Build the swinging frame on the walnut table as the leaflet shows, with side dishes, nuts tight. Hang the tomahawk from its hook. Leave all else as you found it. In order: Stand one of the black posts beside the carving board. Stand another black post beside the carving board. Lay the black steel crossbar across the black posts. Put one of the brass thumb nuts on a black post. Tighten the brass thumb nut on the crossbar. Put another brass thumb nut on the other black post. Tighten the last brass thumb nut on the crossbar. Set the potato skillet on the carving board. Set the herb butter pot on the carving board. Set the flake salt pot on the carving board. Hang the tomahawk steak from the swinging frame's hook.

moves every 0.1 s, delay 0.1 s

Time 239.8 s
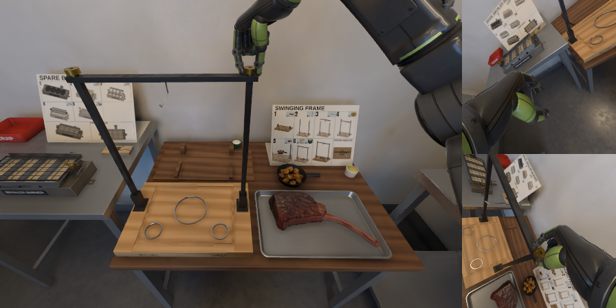C540 R511535363501600500437500578003t504534625i526559625m507544569r490541562l478541556e576528306 L354603270501600499509499400042t515482624i524425625m507424625r490460566l478461560e388555180 E500541

Rt510507497i494496498m500500501
Rt510507497i494495498
Rt509508497i495495498
Ri496494498
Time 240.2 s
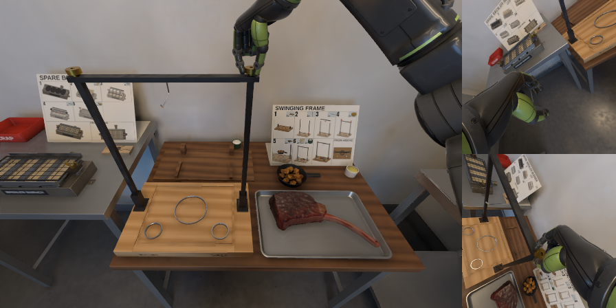C540 R510536363501600500437500578006t513533624i519563625m507544570r490541562l478541556e576528306 L354603270501600499509499400042t515482624i524425625m507424625r490460566l478461560e388555180 E500541

Rt500495501i496504501
Rt498491501i497507501
Rt498490501i498508500
Rt496494500i503505500
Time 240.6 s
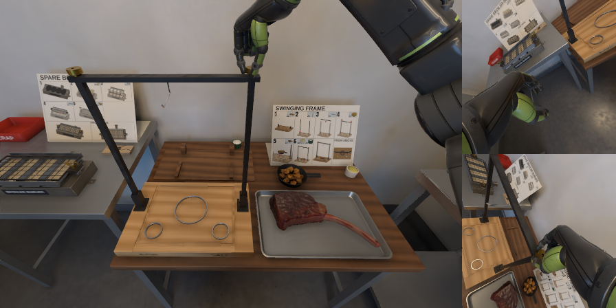C540 R511535363501600500437500577012t516530624i515568626m507544570r490541562l478541556e576528306 L354603270501600499509499400042t515482624i524425625m507424625r490460566l478461560e388555180 E500541

Rt490499500i509500500
Rt485504500i514495500
Rt486507500i513493500
Rt493508500i507492500
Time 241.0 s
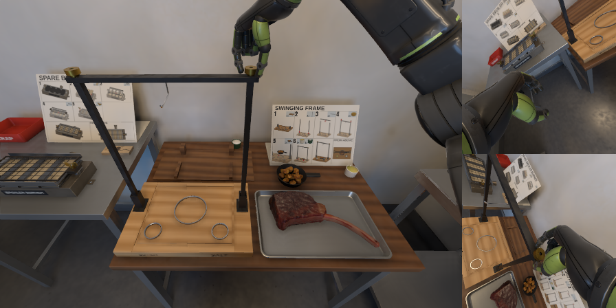C540 R511536363501600500437500578011t501529624i529567626m507544570r490541562l478541556e576528306 L354603270501600499509499400042t515482624i524425625m507424625r490460566l478461560e388555180 E500541

Rt501510500i499491499
Rt507511499i495490498
Rt508512499i494491498
Rt509507500i497496499
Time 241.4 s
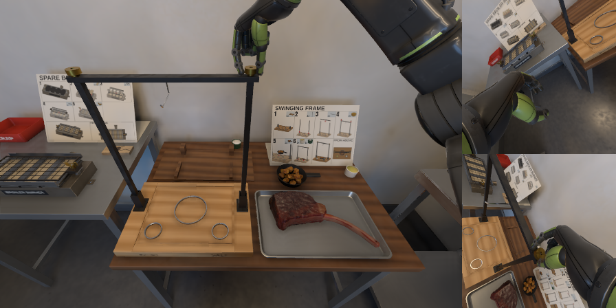C540 R511535363501600500437501578001t501535625i528558625m507544570r490541562l478541556e576528306 L354603270501600499509499400042t515482624i524425625m507424625r490460566l478461560e388555180 E500541

Rt508506499i497497498
Rt509506498i496497498
Rt510506498i495497498
Rt510506497i494497498
